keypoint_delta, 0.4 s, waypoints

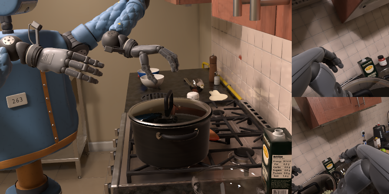R -175 196 937, 74 51 44, 57 -12 -81, 96, tips 17 -13 122, 29 106 124, 6 107 125, -18 107 121. L 44 255 1063, 45 83 -33, -85 51 13, 58, tips 17 -8 124, 27 -83 125, 6 -83 124, -16 -83 121. Camera 570, -2 30 95, 100 6 0

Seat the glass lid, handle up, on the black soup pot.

R501501500 L507467494503499501496505502t500498500i500500500m500500500r500500500
